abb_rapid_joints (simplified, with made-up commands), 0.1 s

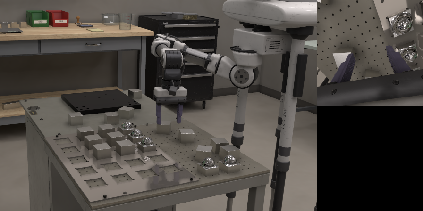R joints 48 104 -82 119 -75 89 -7, 643 102 97, 1 1 -100, 98 -17 1, 66. Torso joints 541. Base. Camera 1393 1458 619, -44 -85 -29, -89 45 4
MoveAbsJ [47.6,103.6,-82.0,119.5,-74.9,89.4,-7.2], v10, fine, tool0;
g_MoveTo 65.5;
Set_torso [541.3];
Set_base [0.0,0.0,0.0];

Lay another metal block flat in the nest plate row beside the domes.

MoveAbsJ [52.4,104.1,-80.2,129.5,-73.4,87.7,3.4], v400, fine, tool0;
